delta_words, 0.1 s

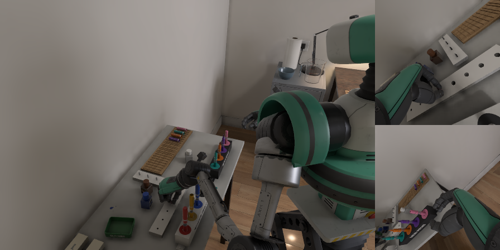R 284 736 1153, -71 30 -64, -51 40 76, 27, tips 15 26 124, 24 68 125, 6 67 125, -10 40 66, -22 39 60. L -57 809 755, 1 100 0, 93 0 -36, 0, tips 15 -39 125, 16 -55 126, 7 -44 72, -10 -40 64, -21 -40 58. Base. Camera 840, 0 54 84, 100 0 0

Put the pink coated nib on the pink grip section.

R right 0 open 1t500499500i500500500r500500500l500500500 L right 0 tipaway 0t500496499i500504499m500500497r500499497l500499498 B500500500
